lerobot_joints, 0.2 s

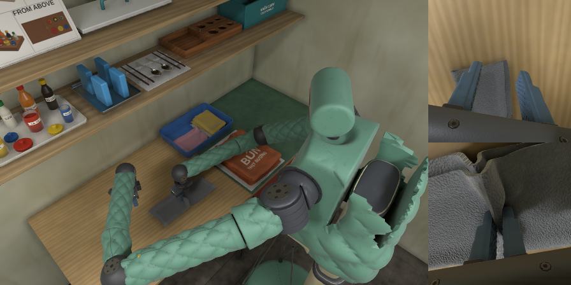R joints 46 15 -76 91 48 -90 80, 661 116 22, -1 0 -100, -16 -99 0, 9. L joints 64 55 -81 100 73 -80 -74, 761 340 172, 0 -1 -100, 87 -49 0, 42. Torso joints 872. Base. Camera -72 810 1440, 43 -57 -71, -80 -60 0
{"right_j1.pos": 46.0, "right_j2.pos": 15.1, "right_j3.pos": -76.1, "right_j4.pos": 90.9, "right_j5.pos": 47.8, "right_j6.pos": -90.0, "right_j7.pos": 79.7, "right_grip.pos": 8, "left_j1.pos": 64.1, "left_j2.pos": 54.8, "left_j3.pos": -80.6, "left_j4.pos": 100.1, "left_j5.pos": 73.1, "left_j6.pos": -80.4, "left_j7.pos": -74.2, "left_grip.pos": 38, "t1.pos": 871.9, "forward.pos": 0.0, "left.pos": 0.0, "turn_left.pos": 0.0}

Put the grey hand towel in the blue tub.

{"right_j1.pos": 46.4, "right_j2.pos": 15.3, "right_j3.pos": -75.7, "right_j4.pos": 92.0, "right_j5.pos": 48.2, "right_j6.pos": -91.2, "right_j7.pos": 80.1, "right_grip.pos": 4, "left_j1.pos": 64.1, "left_j2.pos": 54.8, "left_j3.pos": -80.6, "left_j4.pos": 100.2, "left_j5.pos": 73.1, "left_j6.pos": -80.4, "left_j7.pos": -74.1, "left_grip.pos": 38, "t1.pos": 872.0, "forward.pos": 0.0, "left.pos": 0.0, "turn_left.pos": 0.0}
